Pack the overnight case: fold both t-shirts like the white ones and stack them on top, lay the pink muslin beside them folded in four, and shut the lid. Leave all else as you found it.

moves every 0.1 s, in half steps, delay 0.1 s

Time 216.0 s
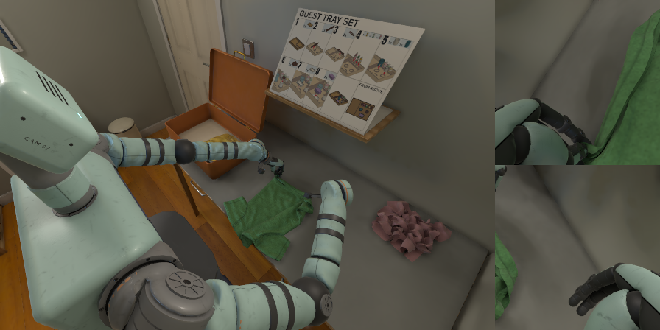C546 R562679372500600500549500587036t512515604i518563605m503563606e523640283 L521701428500600500405500470000t513454600i518450606m504465599e433633399

R462536527500518500500
R463544526500520500500t501497500i500503500m500503500
R468548520501520499500
R477550514501516499500i500502500
R483552509500514500500
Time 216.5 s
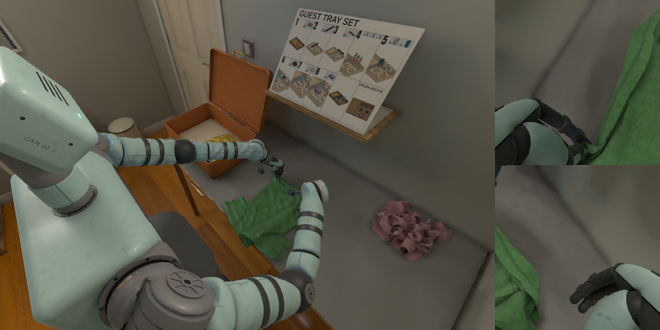C546 R554689378500600500562500579043t513512604i518567605m503567606e517645289 L521701428500600500405500470000t513454600i518450606m504465599e433633399

R490544505500510500500t500499500
R496530502500506500500
R497514500
hold
hold
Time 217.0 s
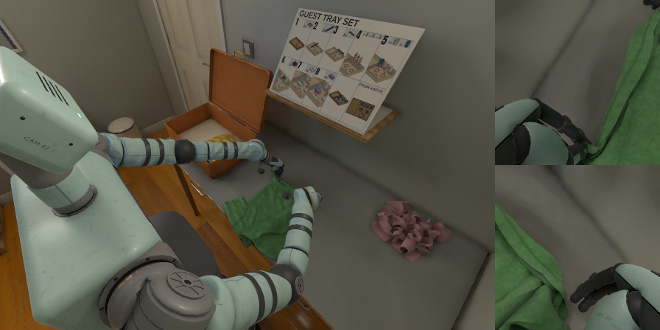C546 R552700380500600500568500573045t513511604i518568605m503568606e512647293 L521701428500600500405500470000t513454600i518450606m504465599e433633399

hold
R499500499t500501500i500499500m500499500
R498508496
R498514496t500503500i500498500
R498516496t500512499i500493499m500496499
R498514496t500502500i500499500m500499500
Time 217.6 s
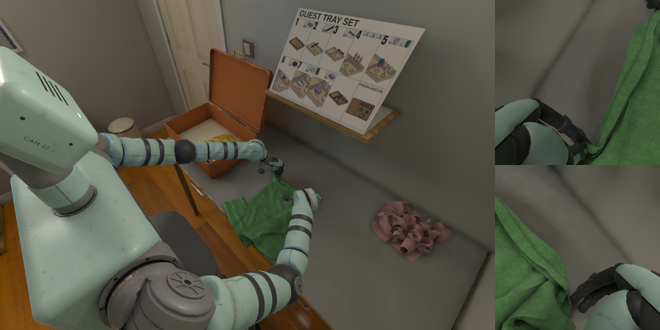C546 R552703379500600500568500573042t513512604i518566605m503567606e512647293 L521701428500600500405500470000t513454600i518450606m504465599e433633399

R498514496499500499500t501512498i500492499m500494499
R498510496t500497500i500501500m500499500
R497508497
R497506497t499494501i500503501
R497504497t499493501i500503501
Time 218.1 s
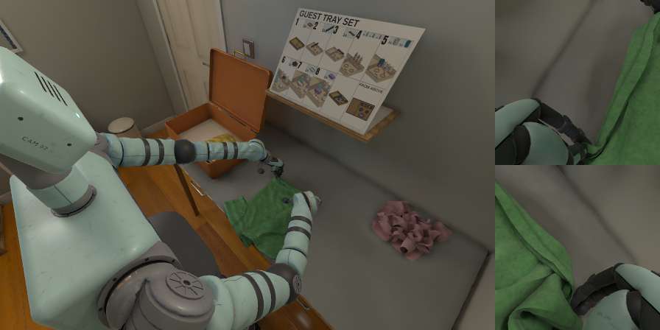C546 R552705379501600500568499573031t513519604i518562605m503564605e511647293 L521701428500600500405500470000t513454600i518450606m504465599e433633399

R497502497i500503501
R498502496500500500500t500493501i500504501
Rt500493501
hold
R497504497i500504500
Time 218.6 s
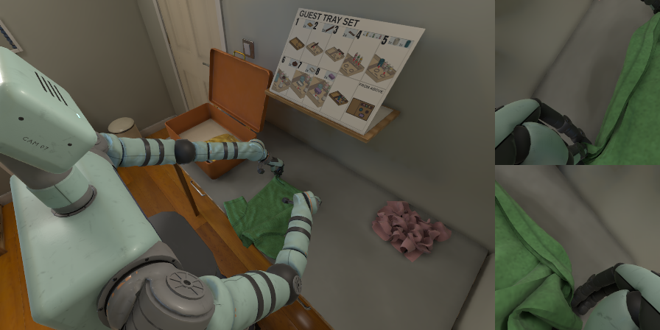C546 R552705379501600500568499573037t513515605i518563606m503564605e511647293 L521701428500600500405500470000t513454600i518450606m504465599e433633399

hold
hold
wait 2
Rt500502500i500496500m500497500
R497502497t501515497i500490498m500495499
Rt503530490i499480495m501490497
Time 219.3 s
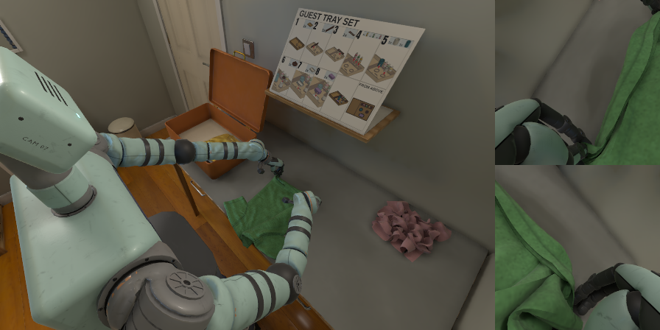C546 R552705379501600500568500573037t513514605i518565606m503563605e512647293 L521701428500600500405500470000t513454600i518450606m504465599e433633399

Rt505541483i499474492m501487496
R499498499t504531484i499480492m500487496
Rt502515493i500488495m500492498
R497500497t501507498i501489497m500497500
Rt501500502i501493499m500501502
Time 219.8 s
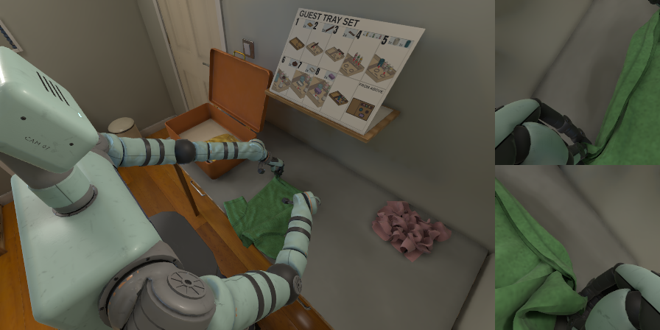C546 R552706379501600500568499573000t514542597i517551603m504548601e511647293 L521701428500600500405500470000t513454600i518450606m504465599e433633399

R497502497t499495504i501496500m500502503
Rt499494504
Rt499494503i500497500m500501501
Rt500493503i500500501m500503501
Rt500490503i500504502m500505502
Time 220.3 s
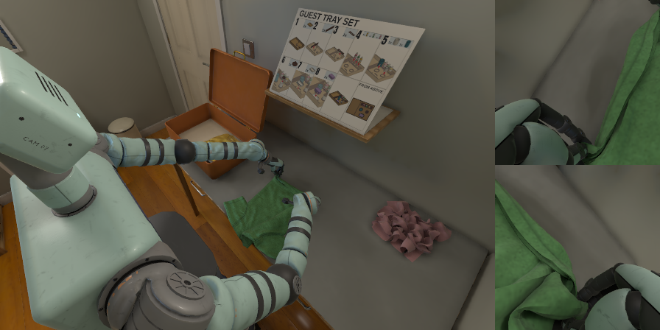C546 R552706379501600500568499573002t513535602i517550604m504549604e511647293 L521701428500600500405500470000t513454600i518450606m504465599e433633399

R497502497t500490502i501505501m500505501
Rt499489502i501506501m500505501
Rt499489502i501506502
Rt499489502i500505502m500503501
Rt499489502i500505501
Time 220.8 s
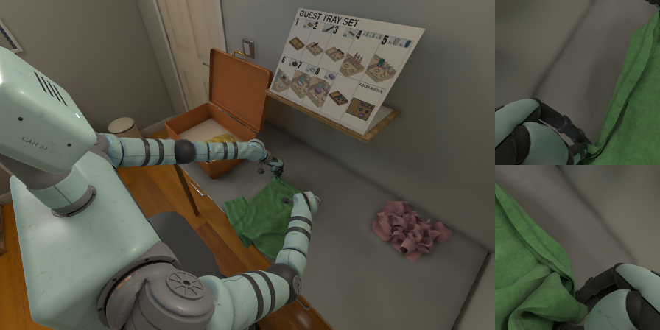C546 R552705379501600500568499573014t513528604i518553605m504555605e511647293 L521701428500600500405500470000t513454600i518450606m504465599e433633399

R497504497t500497500i500501500
Rt501512497i500493498m500496499
R497502497t503525490i499483494m500491496
Rt505535481i499476489m500487494
R497500497t504527483i499481490m500489495
R498500496t505525485m500494498
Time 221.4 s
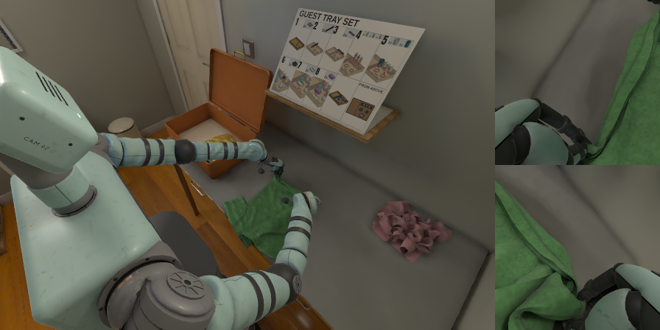C546 R552706379501600500568499573000t513538600i517547603m504548602e511647293 L521701428500600500405500470000t513454600i518450606m504465599e433633399

R498502496i499480490
Rt505523486m500497500
R499504499t504522487
Rt504518490i498481492m500498500
Rt505523486i497478490m501497499
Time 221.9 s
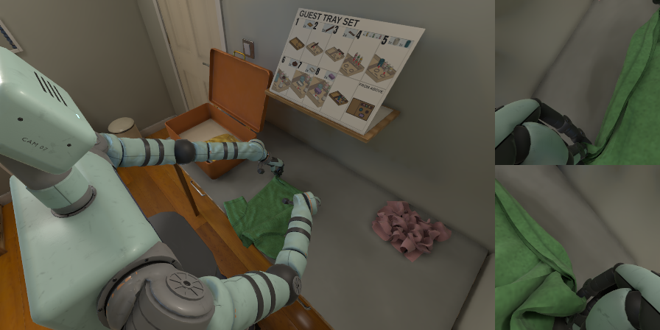C546 R552706379501600500568499573000t513541600i519547604m503542601e511647293 L521701427500600500405500470000t513454600i518450606m504465599e433633399

R496502499t505523485i497478489m501495498
Rt506524484i498478488
Ri497478488m500494497
hold
hold
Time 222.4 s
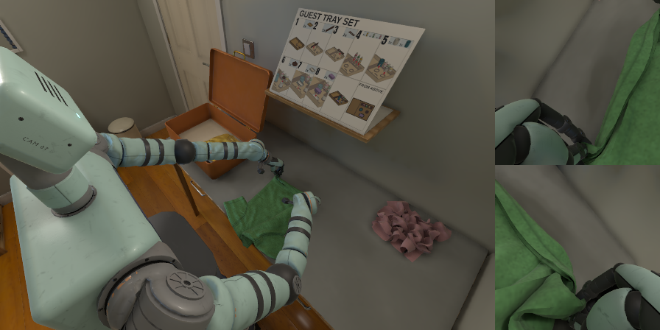C546 R552705379501600500568499573000t512544599i518545604m503543602e511647293 L521701428500600500405500470000t513454600i518450606m504465599e433633399

Rt506524484i497477487m501493497
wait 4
R498492496
R500480494499496501500
R504466496499494501500t506524483
R507460495500494500500
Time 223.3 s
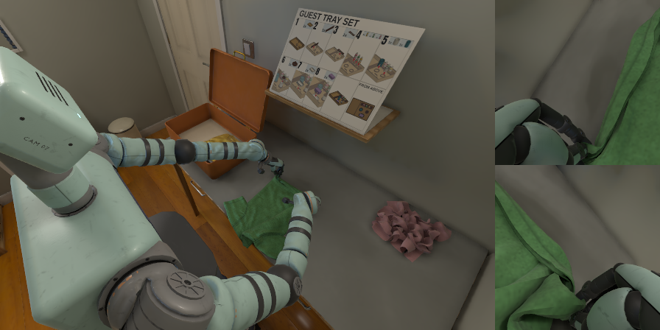C546 R552704379500600500567500574000t512545600i519545604m503543602e512647292 L521701428500600500405500470000t513454600i518450606m504465599e433633399

R510460495500492500500
R515464495500490500500
R522468496500486500500
R528472499500484500500
R527478500500488500500
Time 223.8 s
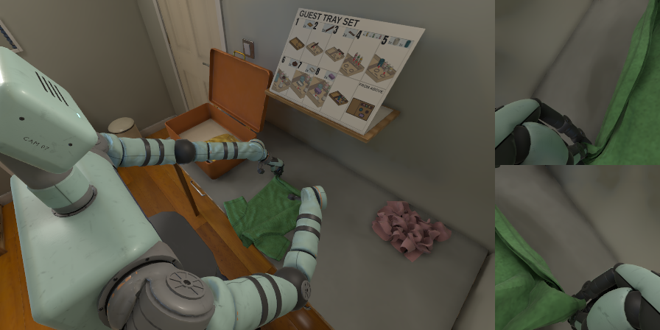C546 R556695378500600500560500580000t512545600i519545604m503543602e517644290 L521701428500600500405500470000t513454600i518450606m504465599e433633399

R518486501500492500500
R508490500
hold
hold
hold
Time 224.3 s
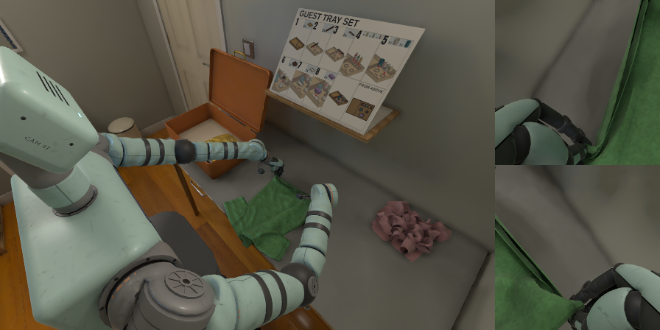C546 R561692378500600500555500584000t512545600i519545604m503543602e520641291 L521701428500600500405500470000t513454600i518450606m504465599e433633399

R499498499
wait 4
R500504497499498501500 L496496496499498501500
R500512497497498503500 L494496495499498504500
R500518500494500503500 L493498493499498504500
R500520500494500503500 L493500493497496506500
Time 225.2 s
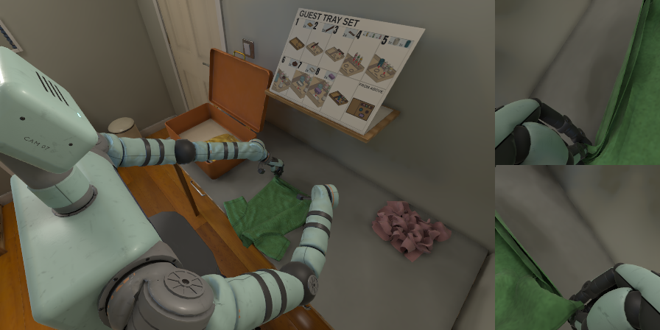C546 R561694378499600498554503584000t511545600i519545604m503543602e519640293 L521701427498600499405498469000t513454600i518450606m504465599e433633399

R500522500494500503500 L490498493499496507500
R501524499494500503500 L491498492499496507500
R501518499496500504500 L493498493497496506500
R499510499
L496496496
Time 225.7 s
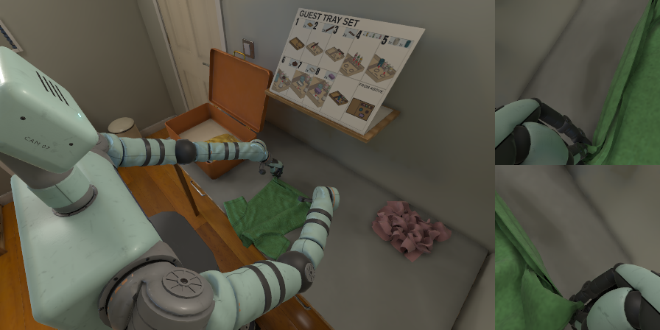C546 R562701378495600493554509584000t512545600i519545604m503543602e518638298 L519702426492600497406492466000t513454600i518450606m504465599e434633398

R497496497499500499500
hold
R499496499
hold
hold
B501500500
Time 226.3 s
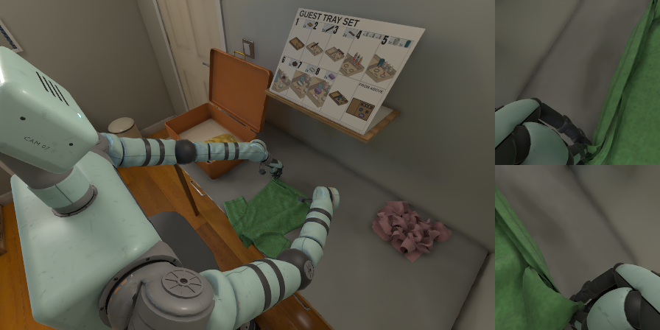C546 R562701378495600492554509584000t512545600i519545604m503543602e518638298 L519702426492600497406492466000t513454600i518450606m504465599e433633398

B509500500
B522500500
B535500500
B543500500
B546500500
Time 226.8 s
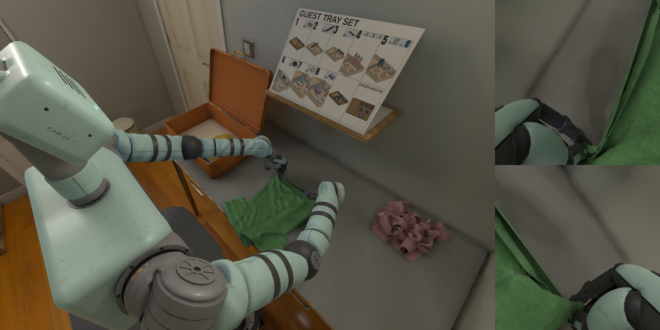C546 R570700385496600493554508584000t512545600i519545604m503543602e525638305 L526701432493600497406492466000t513454600i518450606m504465599e441633404

B543500500
B534500500
B519500500
hold
hold
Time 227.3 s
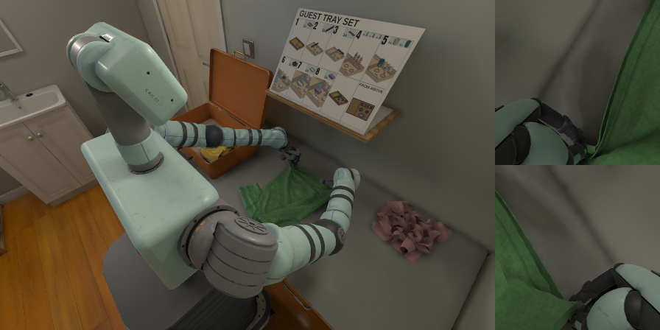C546 R584702398495600492554509584000t512545600i519545604m503543602e540639316 L541703446492600497406491466000t513454600i518450606m504465599e454634418

hold
hold
hold
hold
hold
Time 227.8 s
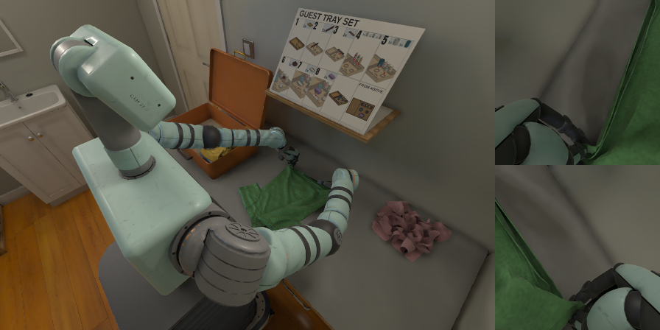C546 R583702397495600492554509584000t512545600i519545604m503543602e539638318 L540702445492600497406491466000t513454600i518450606m504465599e455633417

hold
hold
hold
hold
hold
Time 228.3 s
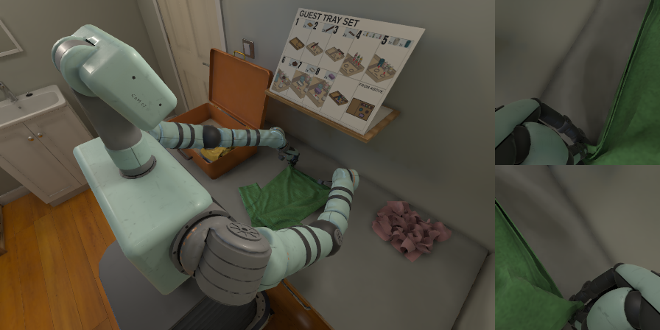C546 R583701397495600493554509584000t512545600i519545604m503543602e539638317 L540702444492600497406492466000t513454600i518450606m504465599e454633418

hold
hold
hold
hold
Rt506523484 Lt505476483
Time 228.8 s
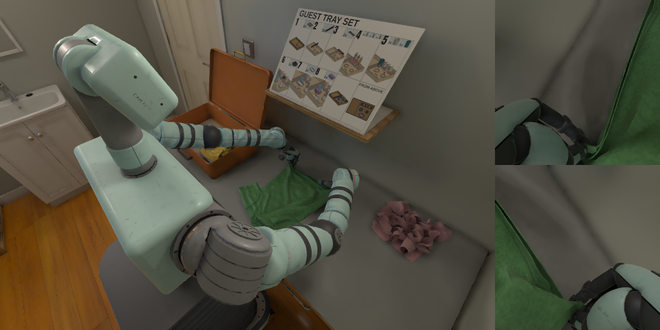C546 R583701397495600492554509584000t512545600i519545604m503543602e539638317 L540702445492600497406492466000t513454600i518450606m504465599e454633417

Rt505520487i497479489m501494497 Lt504479486i498527486m500500501
Rt503507497i498489495m500498500 Lt502493496i499517493m500495503
Rt502492504i499499500m500503503 Lt500509503i499506498m499490505
Rt501487505i499502501m500504503 Lt499514505i499503499m499489505
Rt502485505i499502501 Lt499516505i498503499
Rt502484505i499501500m500502501 Lt500515504i499503499m500493502
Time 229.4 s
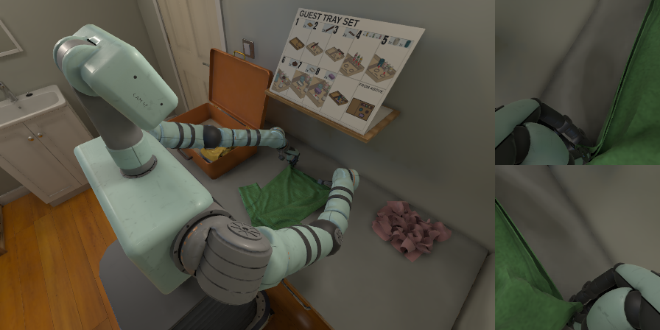C546 R583701397495600492554509584000t511540602i519548606m503545605e539638317 L540702445492600497406492466000t513462602i518451606m503457604e454633417

Rt502488502i499503499m500504500 Lt500512502i499500499m501493501
R499496499t500496500i500502500 Lt500503500m501493501
Rt499501499i500502500 L499496499t500499500i499498500
Lt500497499i500498500m500499500
R499496499t500499499i500503499m500503500 Lt500501499i500496500m500499499
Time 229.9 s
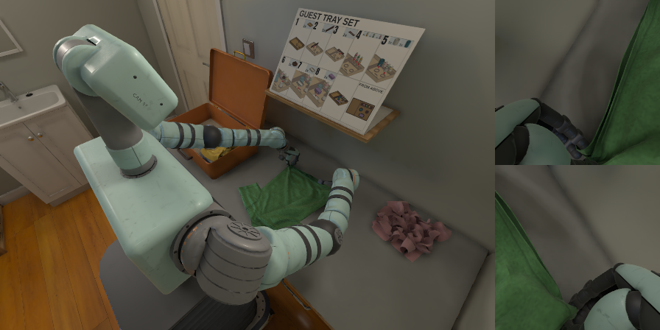C546 R583701397495600492554509584009t513528605i518550605m503550605e539638317 L540702445492600497406492466010t513473605i517451605m504448606e455633417

Rt500501500i500501500m500501500 L497494500t500500499i500497500m500501499
R500496500t500495500i500505500m500505500 Lt500505500i500494500m500497500
R501496499t500498500i500502500m500502500 L499496501t500502500i501498500m500499500
R501496499t500494500i500506500m500506500 L499496501t500506500i501494500m500495500
R503496500t500498500i500502500m500502500 L499496501t500502500i501497501m500498500
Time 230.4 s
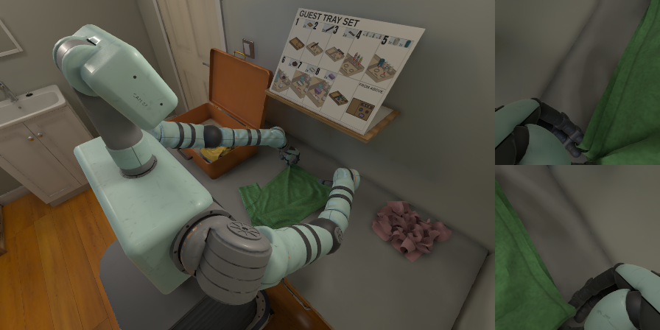C546 R584701397495600492554509584017t513525604i518554605m503554605e539637318 L540702445492600497406492466017t512476604i518445605m504446605e456632417

R504494501t500495500i500505500m500505500 L500494503t500506500i500494500m500494500
R506494503t500498500i500502500m500502500 L503494506t500502500i500499500m500498500
R513492506506504497500t500495500i500504500m500504500 L506492514503496494500t500504500i500497500m500496500
R522488512512508492500i500503500 L511488521505488488500
R519472506511508491500 L506470517505486488500
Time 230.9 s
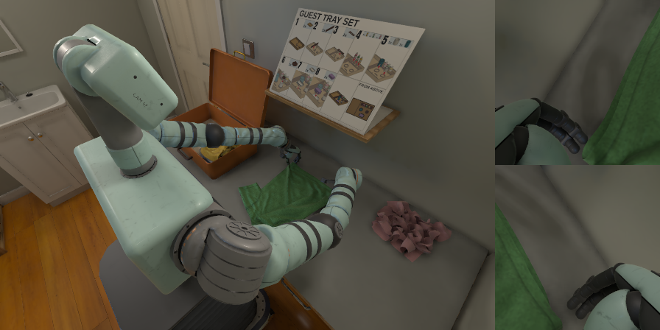C546 R587701399497600495556506583026t512520604i518559605m503559605e540635320 L542701448495600498407495463026t512480604i518441605m504441605e458630416

R505446494505506494500t500499500i500501500 L495446506504488493500
R491436483503502497500t500499500m500501500 L483436495503490494500t500501500m500499500
R481442480 L474442487500492497500
R472458474t500498500i500502500m500502500 L467458480500494500500t500502500i500499500m500498500
R462476468t500499500i500501500m501500500 L460476472t500501500m500499500
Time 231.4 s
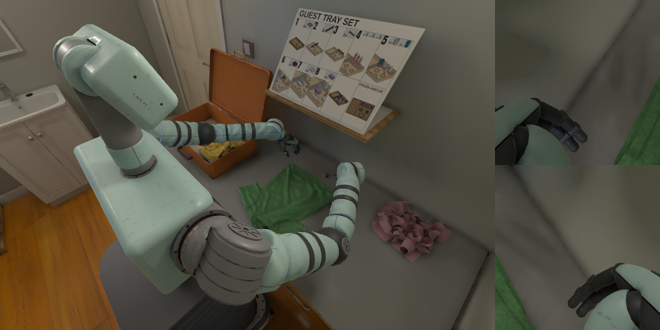C546 R586687396501600500558500581031t512518604i518561605m503561605e542640309 L539687448501600500411501454030t512482604i518439605m504439605e445634424

R449488464t500498500i500502500m501502500 L452486461500498500500t500502500i500498500m500498500
R439490460t500499500i500501500m500501500 L441490455500496500500m500499500
R431492454t500498500i500502500m500502500 L434492448t501503500i500498500m500498500e438526506
R426494451t500499500i500501500m500501500 L431492442499498501500t501501500i500499500m500499500
R423496451t501497500i500502500m500502500 L431496439499498501500t500502500i500498500m500498500
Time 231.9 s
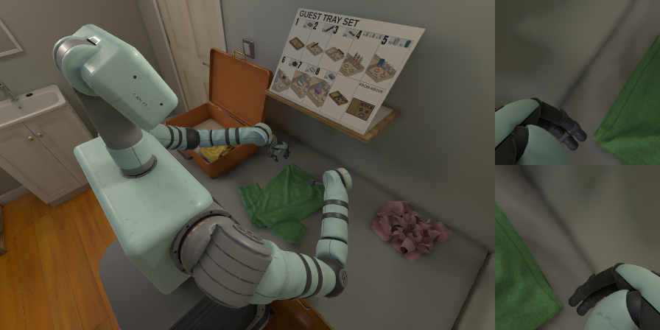C546 R569685384501600500558499581035t512516604i518563605m504563605e537649294 L523685435501600501413501451035t513485604i518437605m503436605e427642426

R423496451t501499500i500501500m500501500 L432498441499498501500t500501500i500499500m500499500
R427498452t500498500i500502500m500502500 L437498445499498501500t500502500i500498500m500498500
R430500455e471522455 L441498446
R429504457e470520456 L442504447499498501500
R426510454t500499500 L442510445
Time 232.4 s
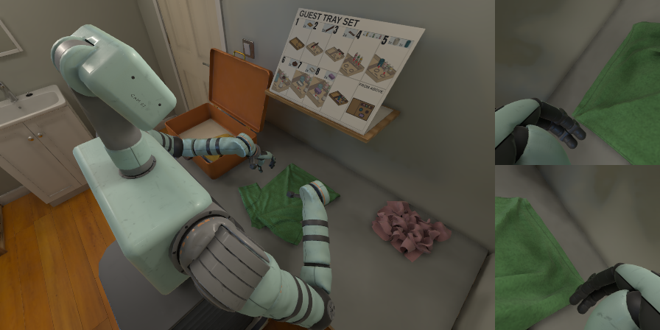C546 R549685372501600500558499581039t513514604i518565605m504565605e528656280 L506685420501600500414501450039t513486604i518435605m503434605e412650422

R423516454 L442516442
R423522454 L444522443
R432526459 L450528449e456514477
R442532466 L457532455
R456540474 L469538469
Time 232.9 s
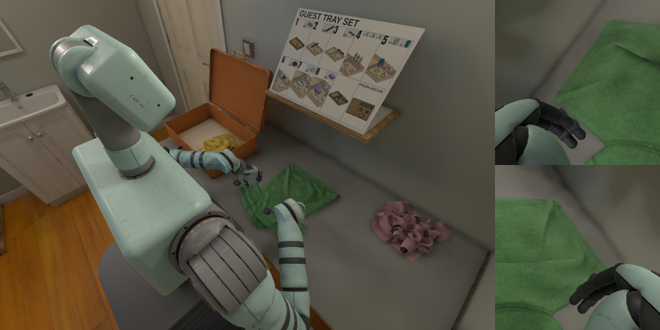C546 R532691361501600500558500581040t513513604i518565605m504566605e517661270 L492691407500600500414501449039t513486604i518435605m503434605e401654416

R475546483 L482546481
R488544489 L491546489
R496540496 L496540496
R499526499 L497526497
R499510499 L499508499
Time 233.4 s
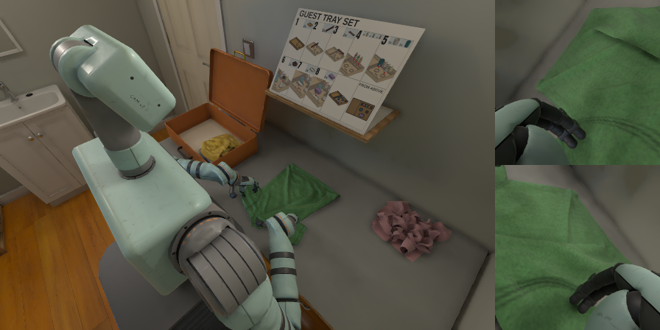C546 R527703358500600500558500581040t513513604i518565605m504566605e512661265 L489704403500600500414500449039t513486604i518435605m503434605e396656411

R499500499
Re506498500
hold
hold
hold
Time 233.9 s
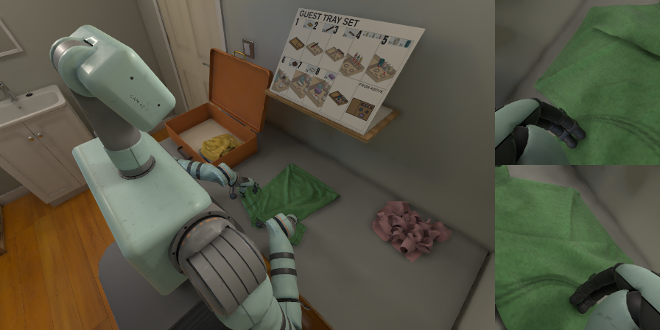C546 R527704358500600500558500581040t513513604i518565605m504566605e512661264 L489704403500600500414500449039t513486604i518435605m503434605e396656411

hold
hold
L500498500
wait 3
R499500499 L501500499
R499504499 L500504500
R499506499 L499504499
R499504499 L499504499
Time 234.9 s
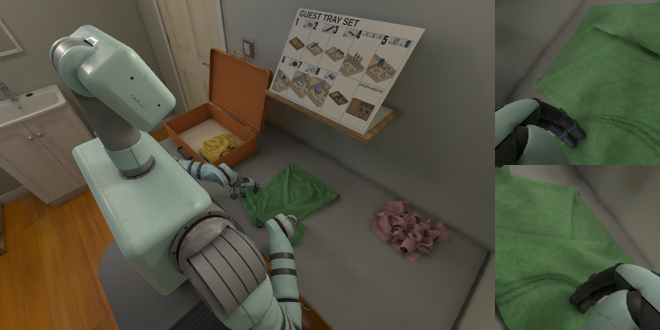C546 R527705358500600500558500581040t513513604i518565605m504566605e512661264 L489705403500600500414500449039t513486604i518435605m503434605e397656411

R499504499
Li499499500
R504502496
R509502490 L496502502t500501500
R513502485
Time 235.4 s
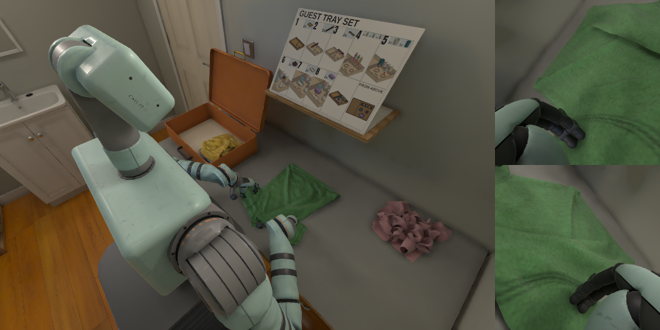C546 R527705357500600500558500581040t514513604i518566605m504566605e513661264 L489705404500600500414500449039t513486604i517434605m504434605e397656411

R518504484500502500500 L496502504t500501501
R518502484t499499500 L496502504t499502501
R516502482t498499500 L496502504
R516502482 L496504504
R518502484t497499500 L493504505m500500501
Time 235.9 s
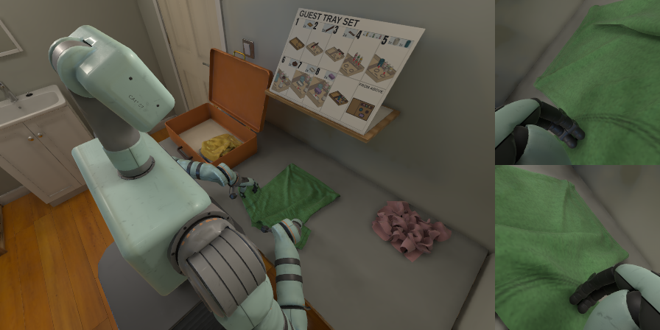C546 R531705353500600500559500581040t514513604i518566605m504565605e514659261 L488705404500600500414500449039t514486605i517434605m504434605e396656411

R518502484m499501501 L493502505t497502500
R516502485 L495502506i500501500
R516502485 L495502506
R516504485 L495502506i501501500
R516502485 L496502504t498502500m499500500
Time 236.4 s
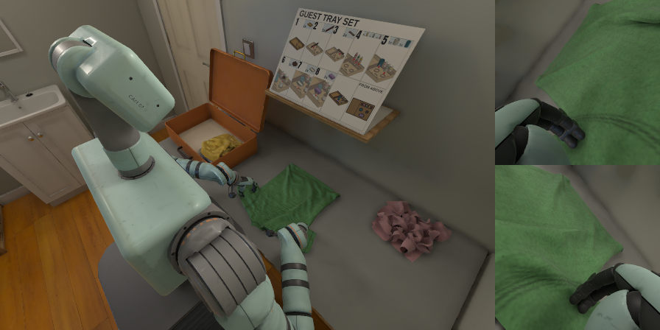C546 R536705349500600501559499581040t512513604i518566605m503566605e517656256 L487705405500600500414500449040t513487605i518435605m504434606e395655412

R516502482 L496502504
R513502485i499500500
L496502502
hold
Lt498501499i499500500
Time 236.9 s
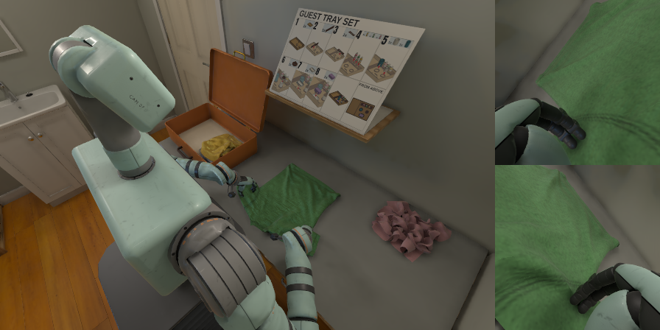C546 R538705347500600500559499581040t512513604i517566605m503566605e518655254 L487705406500600500414500449040t513488605i518435605m503434605e394655412

Ri500500501
L499502501i499499500
Lt499500500
Rm501500500
R498504496 L496502499
R492504490t500500501 L491502495
R488504486i500500499 L488504492m501500500
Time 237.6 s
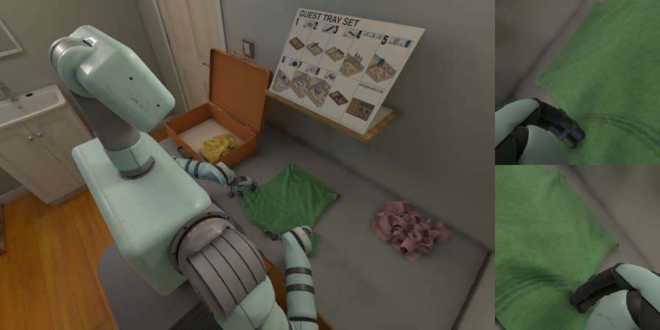C546 R538705347500600501559499581041t512513604i517566606m504566605e518655254 L486705406501600500414501449041t512487604i517434605m503434605e394655412

R485504484m500499500 L487502491
R485504484t501497500i501498499 L485502489t501500501i501501501
R485504484 L485502489t501501501
R485502484t501494500 L485502489m500502500
R484502485t501494500m499498500 L485504489t501502500
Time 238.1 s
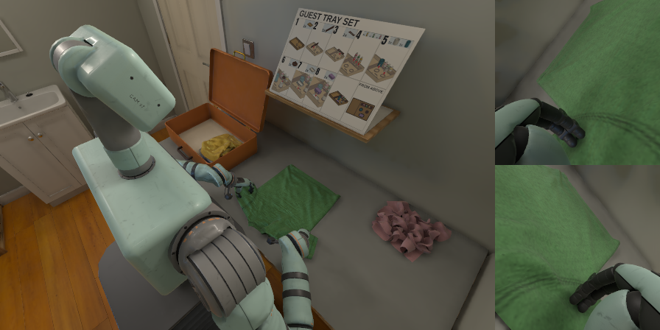C546 R535705343500600500559500581039t512515605i518565605m504567605e515654250 L483705403501600500414501449039t512485605i518432606m504434605e391655410

R487502488t501495500 L488504492t501503500i500503499m500502500
hold
Rt501497500m500498500 Lt501504500i500504499
R497502497 Lm499501500
Rt501498500i499500501m500498500
Lt501504500
Rt501499500 Lt502504501
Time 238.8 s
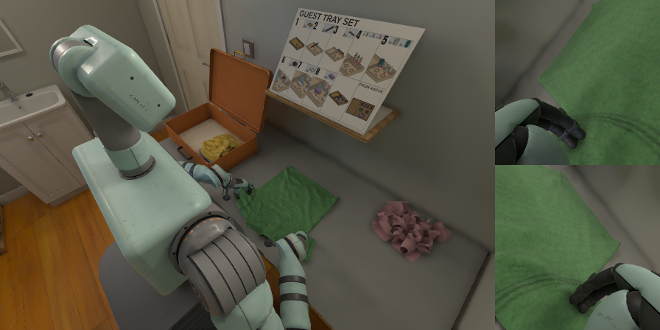C546 R533705341500600500559499581042t513511604i518565606m503566605e514654249 L482705403500600500414500449039t512487604i518435605m503435605e390655410

hold
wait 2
Rt501500500i500500499 Li499501500m500500501
R499492499 L497492497m500499501
R499472499 L496474499
R500450500500496500500t500502500 L499450501501504499500t500500499
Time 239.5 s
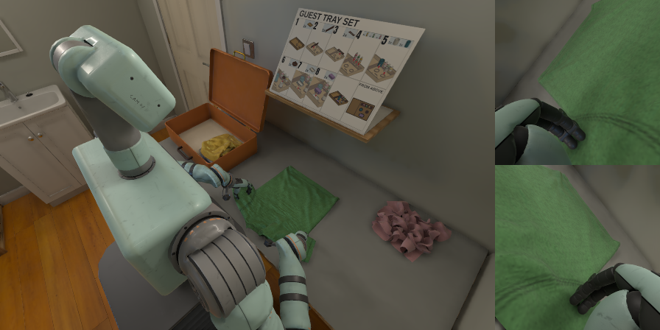C546 R533702341500600500559500581041t514512604i517565605m503565605e514654248 L482702402500600500414500449041t514489605i517436605m503434606e389655410

R501432501501492499500t499502500 L497434503500508497500t499498499i500499500m500500499
R503426503504486498500m500499500 L501428511500514497500t499499499i501500500m500502499e496472540
R504426501504478498500t500508499i500495500m500497499 L502426521501522496500t499493500i500505500m500504499e500458557
R507430498504474498500t500502500i500498500m500498500 L509430532501526496500t499498500i500502500m500502500
R510432495504472498500t500508499i500495500m500497500 L513434542501528496500t500492499i500504499m500503499
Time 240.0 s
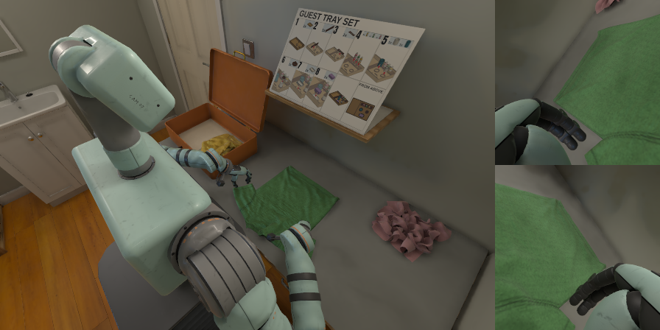C546 R534685342502600503547497588034t513516604i517563605m503563605e522649246 L482685406503600501408503462035t513485604i517438605m503437605e389649418

R511434494504472498500t501516497i500490499m500494499 L517434553503528494500t501483497i500510498m500506499
R511438491506474500500t500502500i500498500m500499500 L521438563503526494500t500498500i500501500m500501500
R511448491506478500500t499496501 L521448560501522496500t500493499i500505500m500503500
R510462492504482498500t499492502 L516460547500516497500t499507501i500495501m500498501
R505478494501488499500 L508476529500510497500
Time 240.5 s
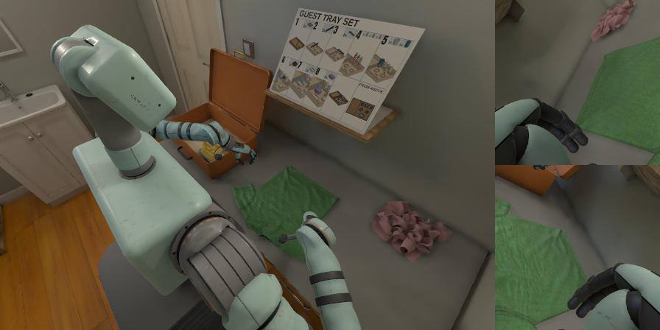C546 R538670340502600508525492596026t513521604i517559605m503560605e535633241 L488670421507600501401508485021t513476603i517444605m503441605e390632434

R500490497 L502488513
L499496501
L499498499500500500500
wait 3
R499498499 L499498499
R499506499e508496500 L497508497e500504503
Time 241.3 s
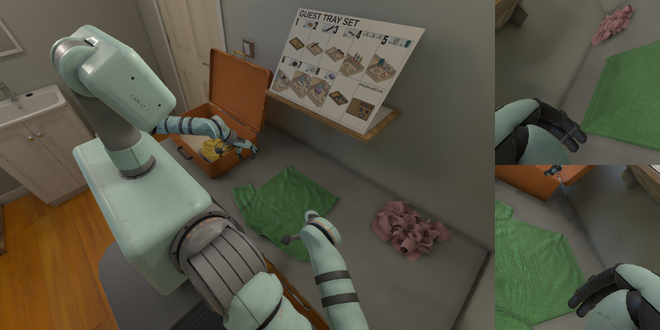C546 R538668340502600508522492597030t512518605i517560605m503561605e537630240 L489668424508600501401508488030t512482604i517440605m503439605e390628437

R499522499e517502499 L497524497e502516507
R499538499e517518499 L499538499e503532508
R499548499e513528501 L500548500e502542507
R500548500e510532501 L500548500e502542507
R499542499e510532501 L499542499e502540507
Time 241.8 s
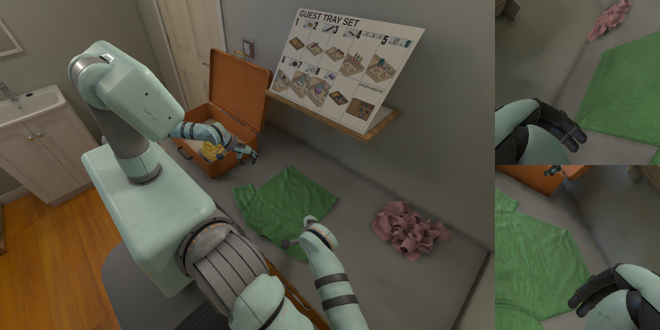C546 R538677340502600508522492597030t512518605i517560605m503561605e540633240 L489677424508600501401508488030t512482604i517440605m503439605e390634438

R499536499e510530501 L497536497e502538507
R499534499e511528502 L497532500e503536508
R499534499e511528502 L497534500e502536510
R499530499e513526501 L499530499e503534511
R499516499e514516502 L499514499e505524513
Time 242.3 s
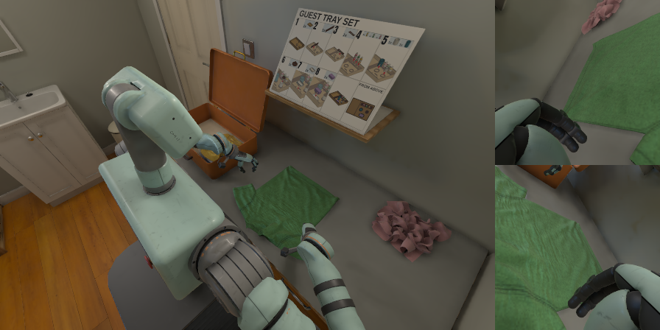C546 R538689340502600508522492597030t512518605i517560605m503561605e543641241 L489689424508600501401508488030t512482604i517440605m503439605e391645440

Re510504501
R499496499
hold
hold
hold
